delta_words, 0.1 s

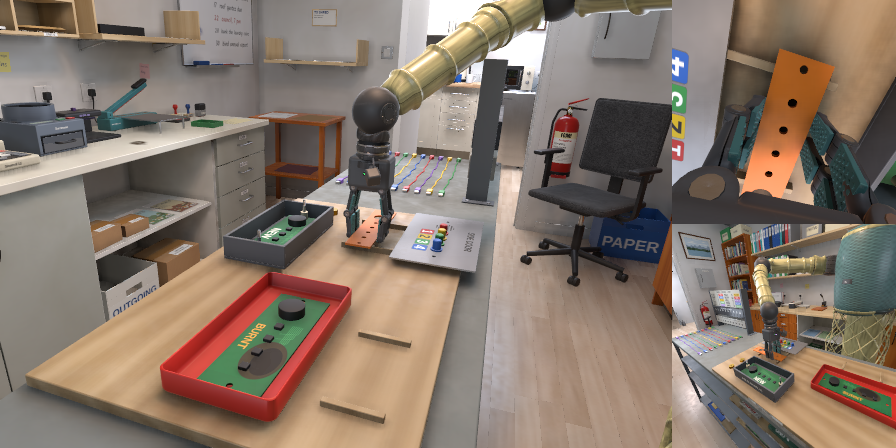R 75 326 874, 0 100 1, -94 0 34, 49. Camera 367, 1 34 94, 100 -3 0

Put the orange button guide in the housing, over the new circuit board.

R up 19 tipaway 0 close 6
